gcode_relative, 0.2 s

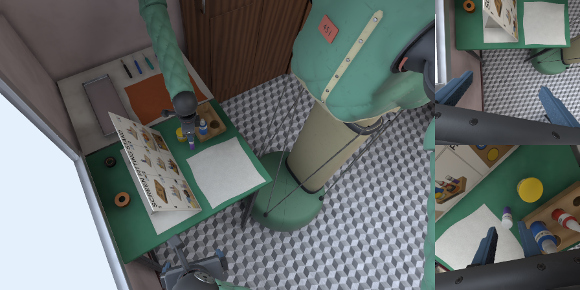R 511 -225 918, 0 0 -100, -42 -91 0, 35. L 713 245 1181, -10 -39 -91, -97 26 0, 110. Base. Camera 701 336 1880, -24 -42 -87, -87 49 0

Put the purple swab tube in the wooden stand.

T1 G91 G1 X0.0 Y0.2 Z-6.1 A0.0 B0.0 C0.0 S48.8
